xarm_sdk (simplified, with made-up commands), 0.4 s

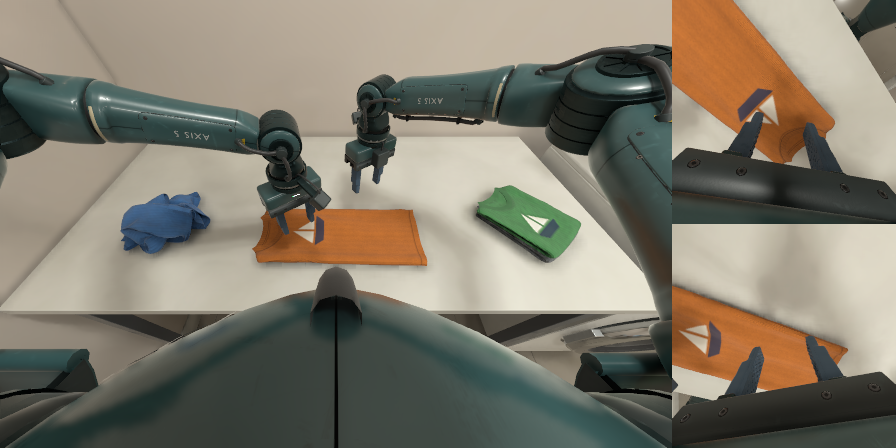R 546 -78 913, -2 0 -100, 54 -84 -1, 56. L 418 86 911, 2 0 -100, -55 84 -1, 53. Base. Head 0 52. Camera 104 0 1305, 62 0 -79, 0 -100 0
right.set_servo_cartesian([546.4, -78.3, 912.7, -179.5, 1.2, 32.8])
right.set_gripper_position(433)
left.set_servo_cartesian([418.0, 86.0, 911.2, -179.6, 1.0, -146.8])
left.set_gripper_position(413)
base.move(0.0, 0.0, 0.0)
head.move(0.0, 52.0)

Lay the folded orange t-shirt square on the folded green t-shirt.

right.set_servo_cartesian([542.1, -48.8, 896.5, -179.8, 3.1, 18.6])
left.set_servo_cartesian([399.2, 48.7, 895.5, -179.5, 2.7, -161.0])
base.move(-0.1, 0.0, 0.0)
head.move(0.0, 51.9)
